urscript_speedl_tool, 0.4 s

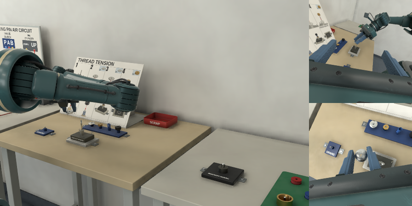R -349 442 1407, 1 77 63, 100 -1 -1, 30. L -602 332 1508, 93 7 -37, -36 -6 -93, 110. Base. Camera 574, 0 29 96, 100 1 0

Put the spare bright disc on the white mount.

speedl(in_tool([-0.072, 0.112, -0.008, -0.06, -0.01, 0.08]), a=5) # right
rq_move(254) # right
speedl(in_tool([0.000, 0.000, 0.000, 0.00, 0.00, 0.00]), a=5) # left
rq_move(0) # left
set_base([0.000, 0.000, 0.000])
